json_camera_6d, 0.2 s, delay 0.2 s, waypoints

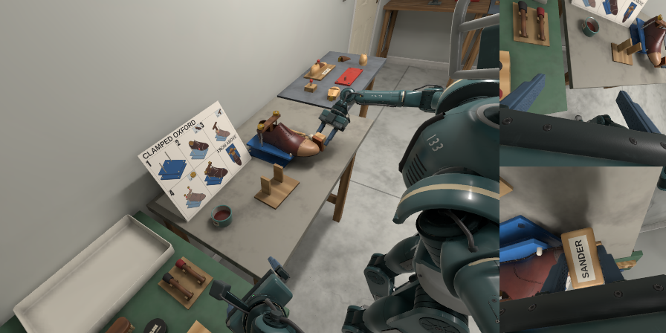R 307 -114 1136, -50 85 15, 68 49 -54, 43. L 7 248 560, -11 4 99, 71 -70 11, 110. Base. Camera 1634, -9 -74 -66
{"right": {"position": [0.307, -0.114, 1.136], "rotation": [0.536, 0.173, 0.826, 0.679, 0.493, -0.544], "gripper": 0.043}, "left": {"position": [0.007, 0.248, 0.560], "rotation": [-0.698, -0.715, -0.048, 0.708, -0.698, 0.108], "gripper": 0.110}, "base": [0.000, 0.000, 0.000]}

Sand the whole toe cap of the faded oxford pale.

{"right": {"position": [0.297, -0.117, 1.142], "rotation": [0.518, 0.155, 0.841, 0.722, 0.449, -0.527], "gripper": 0.033}, "left": {"position": [0.008, 0.248, 0.560], "rotation": [-0.690, -0.723, -0.041, 0.717, -0.689, 0.106], "gripper": 0.110}, "base": [0.000, 0.000, 0.000]}
